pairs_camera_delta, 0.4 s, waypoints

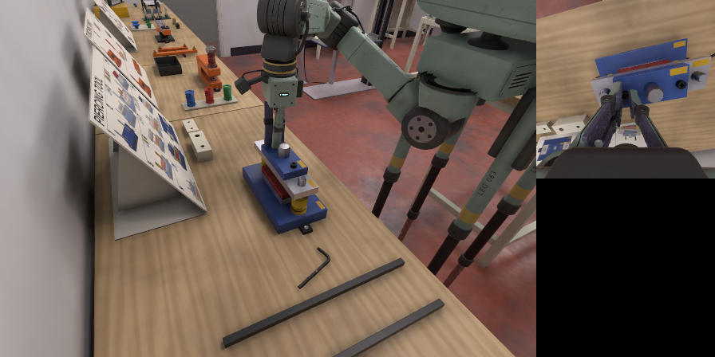R 16 -90 640, -3 77 64, 21 63 -75, 10. Base. Camera 477, 3 -77 -64

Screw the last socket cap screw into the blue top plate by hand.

position x=-1 y=+0 z=+0 rotation rx=-1.9 ry=+40.3 rz=+33.8 grip=-4 | base forward=+0 left=+0 turn_left=+0.0
